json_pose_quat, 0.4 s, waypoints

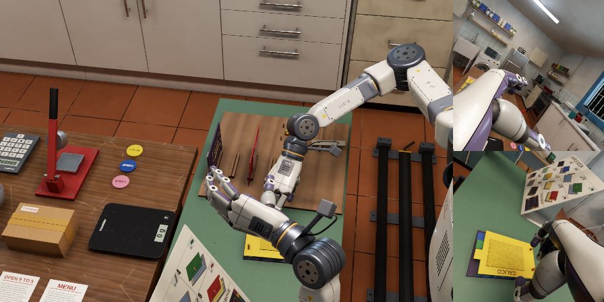R 474 -224 104, 6 17 -98, 28 94 18, 35, tips 16 11 116, 16 79 112, 6 43 75, -10 40 66, -22 39 59. L 532 29 487, 38 -92 -11, -88 -33 -34, 96, tips 15 12 123, 21 -106 124, 4 -106 125, -13 -107 122, -28 -104 102. Base. Camera 378 762 1304, 17 -69 -71, -98 -20 -4
{"right": {"position": [0.474, -0.224, 0.104], "rotation": [0.016, 0.142, 0.986, 0.088], "gripper": 0.035, "thumb": [0.016, 0.011, 0.116], "index": [0.016, 0.079, 0.112], "middle": [0.006, 0.043, 0.075], "ring": [-0.010, 0.040, 0.066], "little": [-0.022, 0.039, 0.059]}, "left": {"position": [0.532, 0.029, 0.487], "rotation": [0.267, 0.537, -0.515, 0.613], "gripper": 0.096, "thumb": [0.015, 0.012, 0.123], "index": [0.021, -0.106, 0.124], "middle": [0.004, -0.106, 0.125], "ring": [-0.013, -0.107, 0.122], "little": [-0.028, -0.104, 0.102]}, "base": [0.000, 0.000, 0.000]}

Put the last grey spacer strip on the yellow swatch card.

{"right": {"position": [0.457, -0.289, 0.114], "rotation": [0.078, 0.374, 0.907, 0.179], "gripper": 0.021, "thumb": [0.016, 0.021, 0.107], "index": [0.017, 0.070, 0.107], "middle": [0.006, 0.043, 0.074], "little": [-0.021, 0.039, 0.059]}, "left": {"position": [0.532, 0.029, 0.486]}}
